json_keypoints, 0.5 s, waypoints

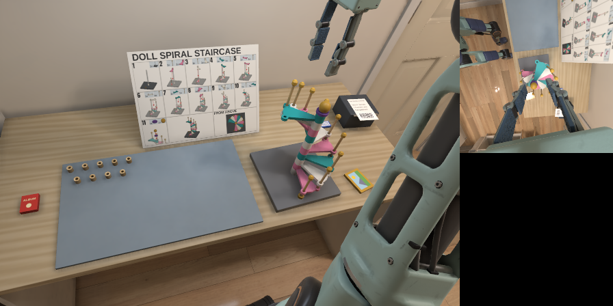R 441 -323 432, -1 0 -100, 100 -5 -1, 50. Base. Camera 62 152 770, 52 -37 -77, -47 -88 10
{"arm": {"points": [441.5, -323.2, 551.8, 405.6, -320.8, 432.1, 475.7, -324.7, 431.6]}, "base": [0.0, 0.0, 0.000]}

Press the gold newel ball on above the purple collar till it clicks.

{"arm": {"points": [489.5, -309.4, 499.2, 462.3, -287.8, 379.1, 517.4, -331.2, 379.3]}, "base": [-0.1, 0.0, 0.000]}
